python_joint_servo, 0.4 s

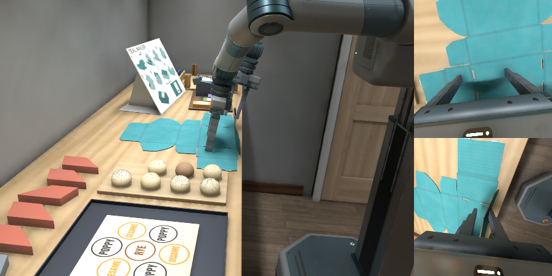R joints 85 38 -108 120 -119 59 -3, 543 -99 59, 23 24 -94, -97 -3 -24, 36. L joints 94 17 -126 96 81 -54 84, 617 76 16, 14 0 -99, 1 -100 0, 128. Torso joints 775. Base. Camera 582 1232 489, 4 -93 -37, -100 -6 5
right.servo_j([1.477, 0.662, -1.893, 2.098, -2.079, 1.026, -0.044])
right.gripper.move(0.036)
left.servo_j([1.646, 0.300, -2.191, 1.683, 1.405, -0.946, 1.469])
left.gripper.move(0.128)
torso.move(0.775)
base.move(0.000, 0.000, 0.000)

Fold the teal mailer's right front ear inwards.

right.servo_j([1.459, 0.773, -1.953, 2.095, -2.107, 0.941, -0.126])
left.servo_j([1.626, 0.296, -2.200, 1.671, 1.392, -0.933, 1.465])
torso.move(0.774)
